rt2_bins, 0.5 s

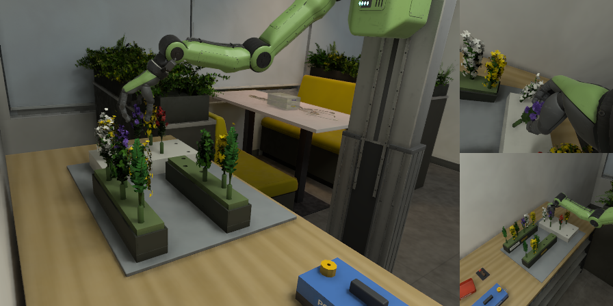R 658 -381 193, -1 0 -100, 84 -55 -1, 38, tips 15 19 125, 24 72 125, 6 72 126, -10 40 64. Base. Camera 1087 530 439, -62 -71 -33, -76 64 6

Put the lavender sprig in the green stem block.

0 116 151 185 129 129 131 162 128 128 128 128 128 128 128 128 128 128 128 128 128 128 128
